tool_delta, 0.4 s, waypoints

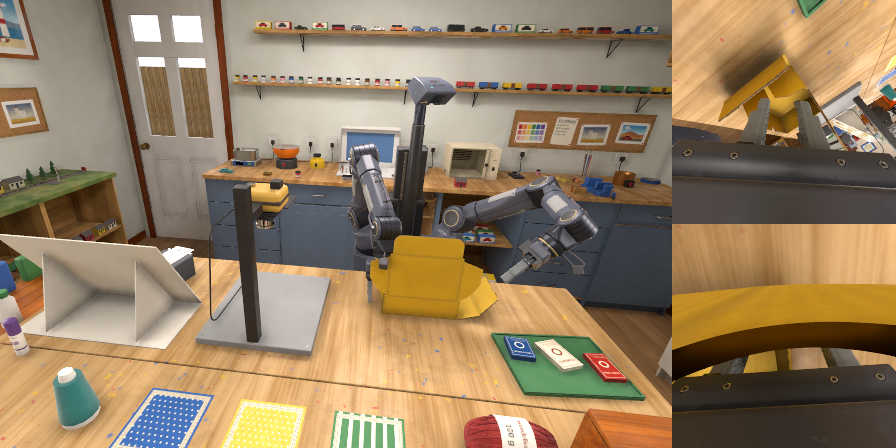R 160 612 867, 1 98 -18, -99 3 11, 70. L 492 496 817, -70 72 -3, -50 -52 -70, 30. Base. Camera 627, 1 39 92, 100 -3 0

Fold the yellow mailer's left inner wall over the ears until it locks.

R498501508498500500501 L511468498499514548500 B500500500
